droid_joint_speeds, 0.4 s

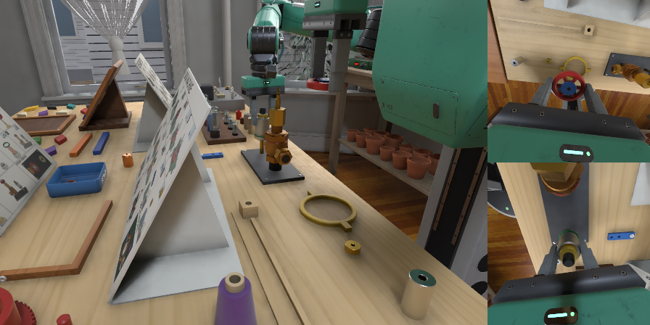R joints 108 59 -114 134 -88 78 155, 388 -243 112, 0 0 -100, 99 14 0, 41. L joints 114 39 -91 126 115 -91 87, 382 117 272, -1 0 -100, 0 -100 0, 59. Torso joints 526. Base. Camera 607 578 344, -18 -90 -40, -98 20 0

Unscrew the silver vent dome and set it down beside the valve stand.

[-0.01, 0.01, 0.02, 0.00, -0.01, 0.01, -0.32, 0.72, 0.00, 0.00, 0.00, 0.00, 0.00, 0.00, 0.00, 0.56, 0.000, 0.000, 0.000, 0.000]
